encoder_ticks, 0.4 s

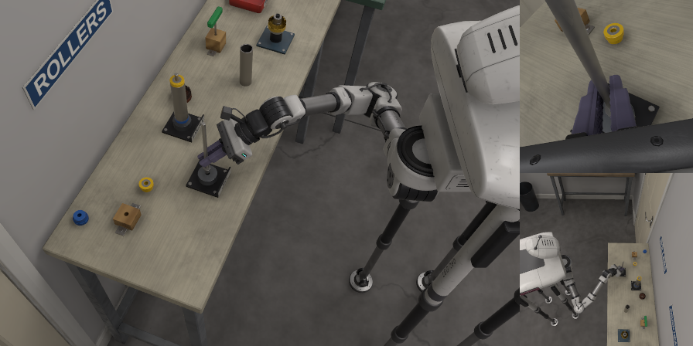R joints 95 68 -80 131 -116 56 17, 727 -133 94, 80 25 -55, 29 -96 -1, 9. Torso joints 588. Base. Camera 653 649 1224, -5 -55 -84, -100 3 4
3130,2823,1138,3541,731,2690,2247,9,588,0,0,2048

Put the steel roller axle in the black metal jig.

3141,2805,1110,3539,709,2678,2236,0,588,0,0,2048
